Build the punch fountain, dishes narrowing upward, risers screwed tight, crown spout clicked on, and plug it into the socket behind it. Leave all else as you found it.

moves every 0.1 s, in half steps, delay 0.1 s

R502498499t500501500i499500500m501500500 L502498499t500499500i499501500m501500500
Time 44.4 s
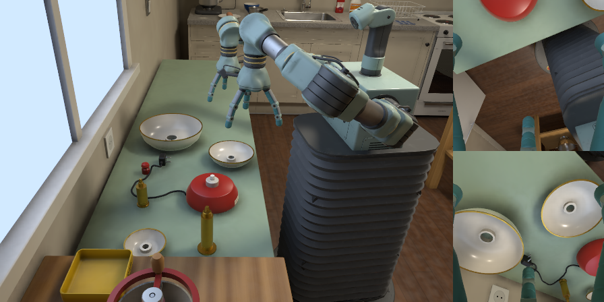C530 R499629586500600500516500401142t500418647i571541647m429541647e528591646 L517610495500600500484500599142t500582647i571459647m429459647e555568438

Rt500509500i492496500m508496500 L507500487500498500500t500491500i492505500m508505500
Rt500512500i490494500m510494500 L515506467500496500500t500488500i490506500m510506500
Rt500511500i491494500m509494500 L526512437500492500500t500489500i490506500m510506500
Rt500508499i491495499m509495499 L536518408500488500500t500492500i491505500m509505500
Rt500506500i491495500m509495500 L542522391500484500500t500494500i490505500m510506500
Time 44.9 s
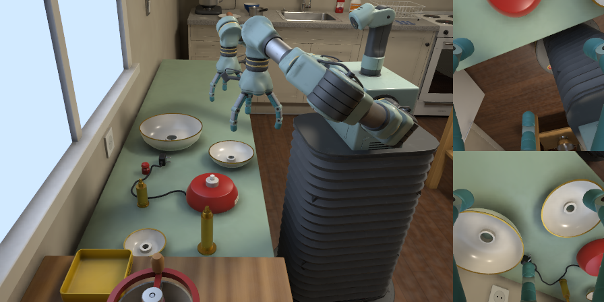C530 R499629586500600500516500401123t500430647i560535647m440535647e528591646 L519612489500600500482500598123t500570647i560465647m440465647e557569434

Rt500505500i491495500m509495500 L545524386500482500500t500495500i490505500m510506500
Rt500506500i490494500m510494500 L540522401500486500500t500495500i490505500m510505500
Rt500507500i490494500m510494500 L532516422500490500500t500493500i490506500m510506500
Rt500508500i490494500m510494500 L521510450500494500500t500492500i490506500m510506500
R501498502t500508500i490494500m510494500 L513504474t500492500i490506500m510506500
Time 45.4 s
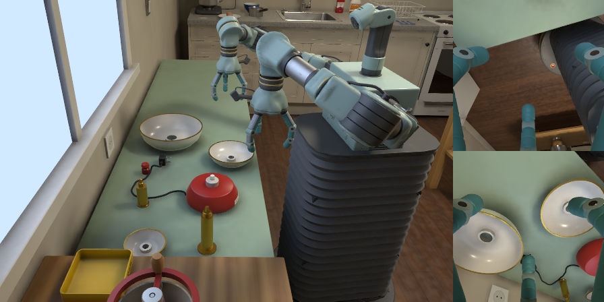C530 R500629585500600500516500401095t500440647i546527647m454527647e528591646 L527616469500600500472500596095t500560647i546473647m454473647e571574419

Rt500508500i490494500m510494500 Lt500492500i490506500m510506500
Rt500508500i496498500m504498500 Lt500492500i491505500m509505500
Rt500508500i496497500m504497500 L502498500t500491500i496503500m505503500
Rt500511500 Lt500489500i497502500m503502500
Rt500504499i492495498m508495498 Lt500489500
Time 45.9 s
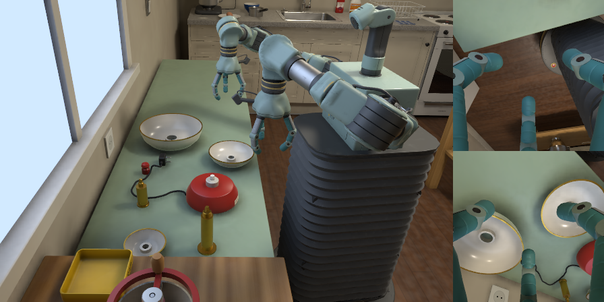C530 R499629586500600500516500401070t500454647i536521647m464521647e528591646 L528617467500600500471500596067t500546647i534480647m466480647e573575416

Rt500517496i476487492m524487492 Lt500491498i486508496m514508496
R504496501t500503499i496498499m504498499 L504496501t500497500i499501500m501500500
Rt500501501i506504502m494504502 Lt500499500
hold
R504496499 L504496501
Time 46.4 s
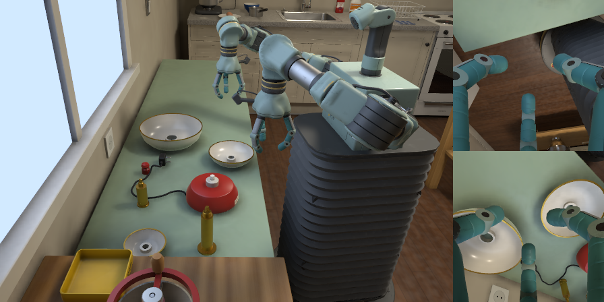C530 R500629586500600500516500401056t500461646i530517646m470517646e528591646 L528617467500600500471500596057t500539647i531482647m469482647e573575416

hold
hold
hold
B501500501
B509499506
B521498515
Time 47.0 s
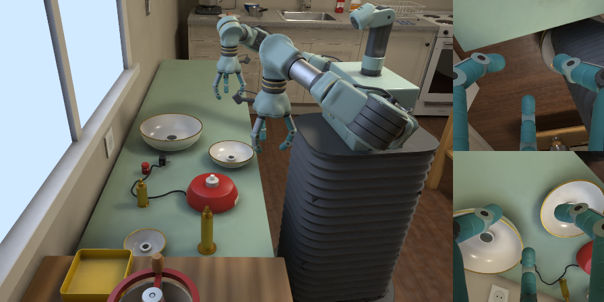C530 R500629585500600500516500401064t500460647i535520647m465520647e528591646 L528617467500600500471500596059t500538647i532481647m468481647e574575416

B533498524
B538498527
B535498524
B523498517
hold
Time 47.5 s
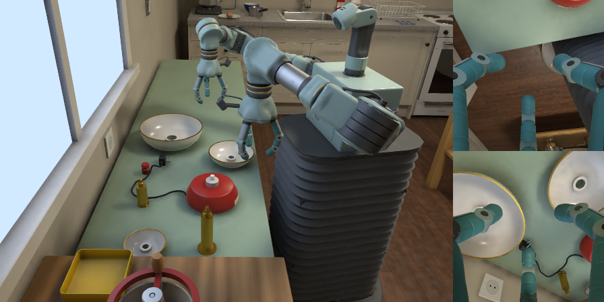C530 R478630573501600500524500403064t500460647i535520647m465520647e502591636 L516618457501600500463500593060t500538647i533481647m468481647e567575411

hold
hold
hold
hold
hold
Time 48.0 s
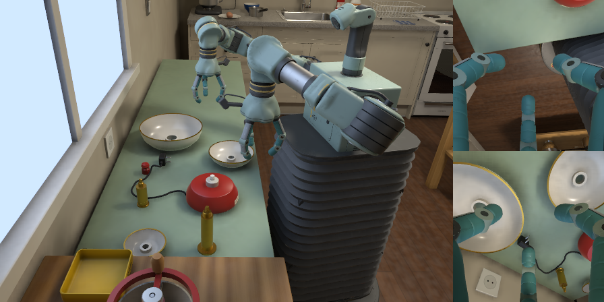C530 R481628573499600500525500403064t500460647i535520647m465520647e502591636 L519616458499600500463500593060t500538647i533481647m468481647e568575411

hold
hold
hold
hold
hold
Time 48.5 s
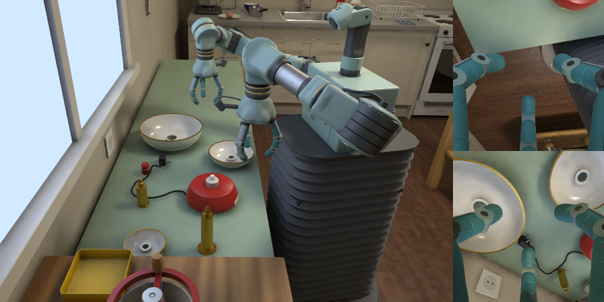C530 R479629573500600500525500403064t500460647i535520647m465520647e502591636 L518617457500600500463500593060t500538647i533481647m468481647e568575411

hold
R482516508500492500500
R461534515500484500500
R433560526500470500500
R411578533500458500500
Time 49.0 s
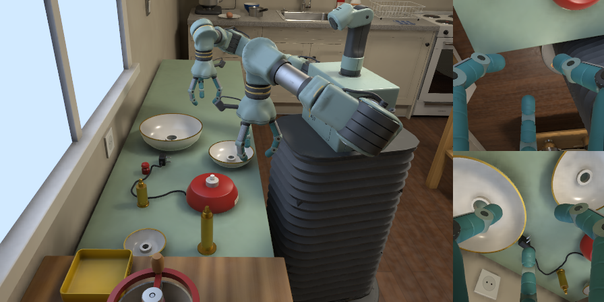C530 R476632574500600500530500405064t500460647i535520647m465520647e502593636 L518617457500600500463500593060t500538647i533481647m468481647e568575411

R398590538500448502500
R391596540500444502500
R393594539500444502500
R398590538500448502500
R415574532501458502500
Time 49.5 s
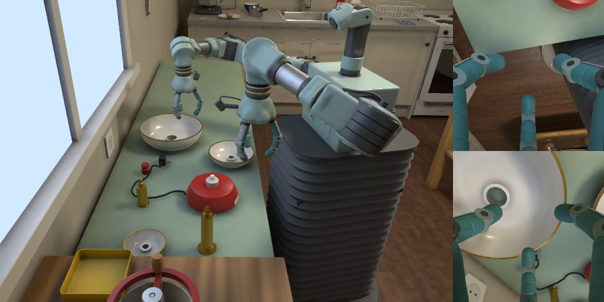C530 R457648581501600500558499419064t500460647i535520647m465520647e500599635 L517617457500600500463500593060t500538647i533481647m468481647e568575411

R436556523501470502500
R464532513
R484514506
hold
hold
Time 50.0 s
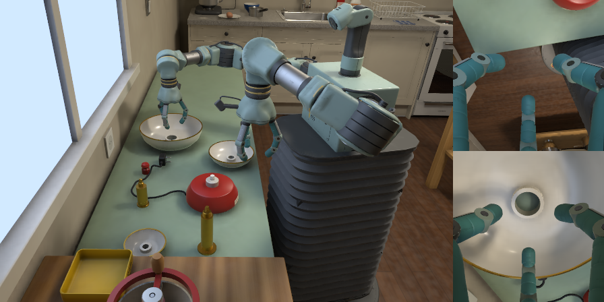C530 R444660585500600500573500432064t500460647i535520647m465520647e497604631 L518617457500600500463500593060t500538647i533481647m468481647e568575411

hold
hold
R502520500
R504544501
R504570501
R504578501
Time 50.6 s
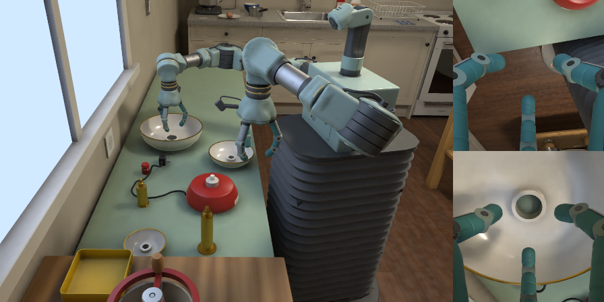C530 R444664585500600500573500432064t500460647i535520647m465520647e497605632 L518617457500600500463500593060t500538647i533481647m468481647e568575411

R504570501
R504554501
R502536500
R502524500
hold
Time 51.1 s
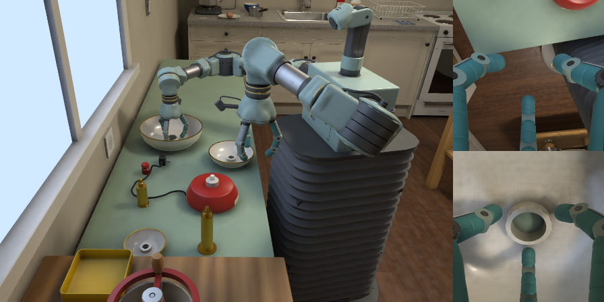C530 R444677585500600500573500432064t500460647i535520647m465520647e497613632 L518617457500600500463500593060t500538647i533481647m468481647e568575411

hold
hold
R502500500
hold
R502502500
R502504500
R502506500
R502498500i500500499
Rm499500500
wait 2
